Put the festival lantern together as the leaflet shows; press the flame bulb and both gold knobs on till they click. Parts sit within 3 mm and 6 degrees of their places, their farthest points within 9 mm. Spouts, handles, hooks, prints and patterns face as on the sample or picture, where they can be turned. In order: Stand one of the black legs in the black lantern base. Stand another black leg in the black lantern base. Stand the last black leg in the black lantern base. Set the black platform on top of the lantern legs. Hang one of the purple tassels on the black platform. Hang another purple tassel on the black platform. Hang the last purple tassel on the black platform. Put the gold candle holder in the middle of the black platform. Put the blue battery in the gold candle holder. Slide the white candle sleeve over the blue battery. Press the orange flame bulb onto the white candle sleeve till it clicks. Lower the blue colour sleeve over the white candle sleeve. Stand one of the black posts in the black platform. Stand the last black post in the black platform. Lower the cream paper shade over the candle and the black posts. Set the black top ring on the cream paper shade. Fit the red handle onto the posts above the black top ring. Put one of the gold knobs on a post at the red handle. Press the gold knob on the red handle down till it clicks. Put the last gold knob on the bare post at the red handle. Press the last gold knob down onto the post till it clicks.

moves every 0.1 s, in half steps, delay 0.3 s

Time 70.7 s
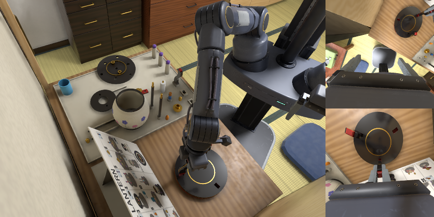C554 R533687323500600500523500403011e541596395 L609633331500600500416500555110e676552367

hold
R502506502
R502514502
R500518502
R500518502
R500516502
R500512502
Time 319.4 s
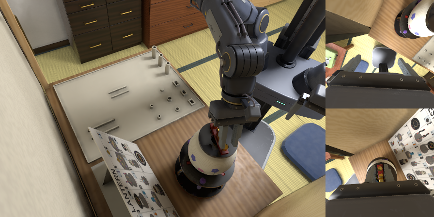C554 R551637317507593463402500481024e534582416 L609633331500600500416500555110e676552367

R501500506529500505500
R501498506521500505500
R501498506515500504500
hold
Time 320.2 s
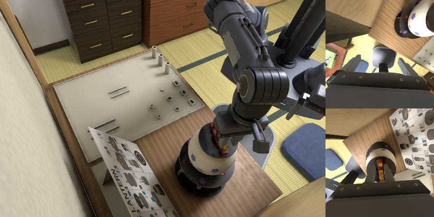C554 R551637318500600500402500481024e546587396 L609633331500600500416500555110e676552367

hold
hold
hold
hold
R500504502
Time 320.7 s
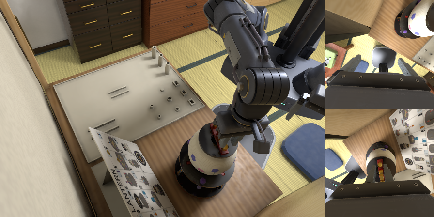C554 R551637318500600500402500481014e547587396 L609633331500600500416500555110e676552367

R501516504
R501524504
R501528506
R501532504e488516498
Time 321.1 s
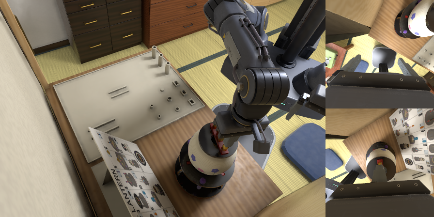C554 R551638318500600500402500481000e546587397 L609633331500600500416500555110e676552367

hold
R496524503
R498514502
R498502500
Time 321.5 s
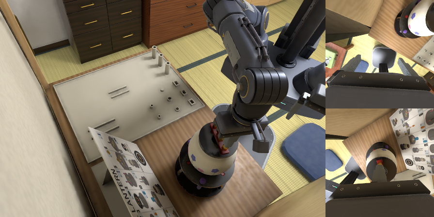C554 R551639319500600498402500481000e545587397 L610632331500600500416500555110e675551366

R500490500
R500486502
R503486504
hold
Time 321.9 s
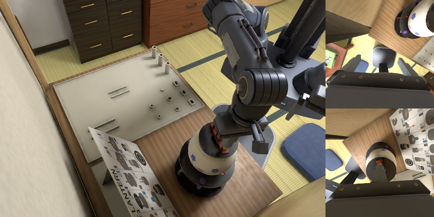C554 R551639318500600500402500481000e546588396 L609633330500600500416500555110e675552367

hold
hold
hold
hold
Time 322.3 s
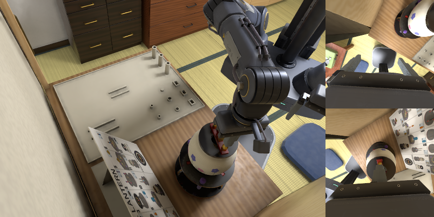C554 R551637318500600500402500481000e546587396 L609633331500600500416500555110e676551367

hold
R500484502498502500500
R499470506494504499500
R498460527488504498500
R497456553483506497540
R495460578479508497540
R495470592479510497540e460450628
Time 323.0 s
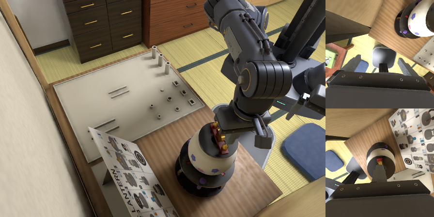C554 R551633319501600497402500483000e546586397 L609633330500600500416500555110e676551367

R492474601479510497540
R494474598479508497540
R494474596479508497540
R497480590481508497540
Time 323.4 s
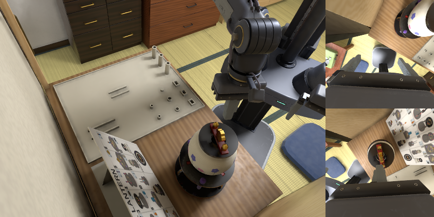C554 R549625338502598480401500490000e537572427 L609633331500600500416500555110e676552367

R498502563486506498540
R499522533488506500540
R500526512492504499540
R501518504496502499540
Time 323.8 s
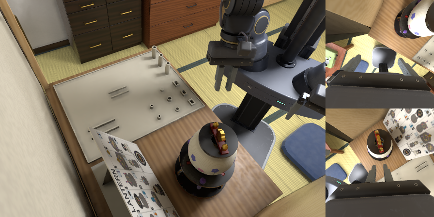C554 R548622354501595468400500495028e542564449 L609632331500600500416500555110e675552367

R502508502498500500536
hold
hold
hold
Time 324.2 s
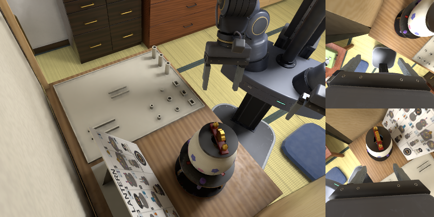C554 R548627356501593463400500497093e545561456 L609633331500600500416500555110e675552367

hold
hold
hold
hold
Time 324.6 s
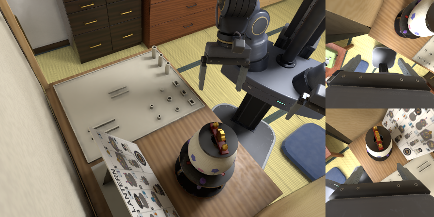C554 R548626356501593463400500497100e545561456 L609633331500600500416500555110e675552367

hold
hold
hold
hold
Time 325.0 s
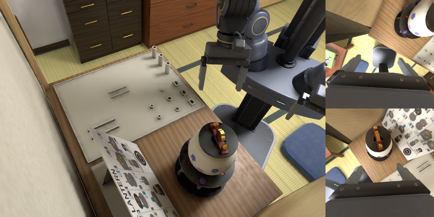C554 R548626356501593463400500497100e545561456 L609633331500600500416500555110e675552367

done
